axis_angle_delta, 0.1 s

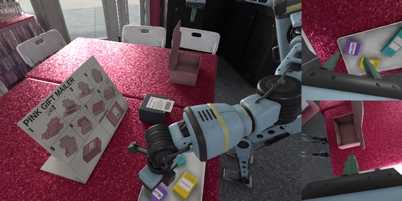R 563 -203 257, -5 49 -87, 99 11 0, 0. L 393 763 81, 0 1 -100, -35 -94 -1, 72. Base. Camera 299 1027 669, 31 -69 -66, -91 -40 -1

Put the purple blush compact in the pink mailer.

right position: 0.0 0.0 0.0; rotation: -0.28 0.41 -0.87 0.1
left position: 0.2 -0.1 -0.8; rotation: -0.05 -0.07 1.00 0.3; gripper: 6.4
base: 0.0 0.0 0.0
